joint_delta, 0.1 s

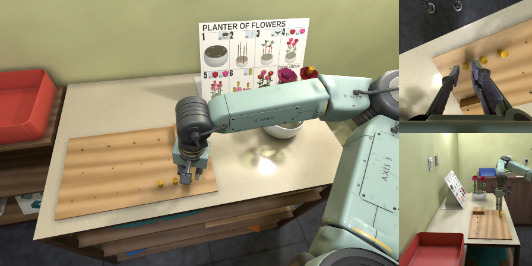R joints 27 107 -88 133 -76 80 -74, 492 226 63, 0 0 -100, 3 100 0, 26. Torso joints 617. Base. Camera 229 197 629, 59 3 -81, 13 -99 6

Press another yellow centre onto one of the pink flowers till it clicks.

R496493482503482491504500
